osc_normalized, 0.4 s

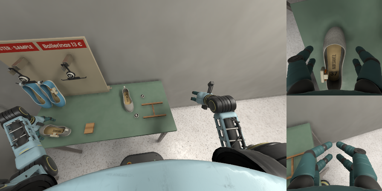R 428 -389 202, 68 -22 -70, -30 -95 0, 8, tips 19 -12 131, 19 12 131, -19 13 131, -19 -12 131. L 391 598 62, 6 18 -98, 98 -20 2, 103, tips 19 60 131, 19 -59 131, -19 -59 131, -19 59 131. Base. Camera 125 -8 687, 58 -7 -81, -12 -99 0

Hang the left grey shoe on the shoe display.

[0.000, 0.000, 0.000, 0.000, 0.000, 0.000, 0.85, 0.000, 0.000, 0.000, 0.000, 0.000, 0.000, 0.000, 0.000, 0.000, 0.000, 0.000, 0.000, -0.001, 0.000, -0.164, 0.000, 0.000, 0.000, -0.88, 0.000, 0.000, 0.000, 0.000, 0.000, 0.000, 0.000, 0.000, 0.000, 0.000, 0.000, 0.000, 0.000, 0.000, 0.000]
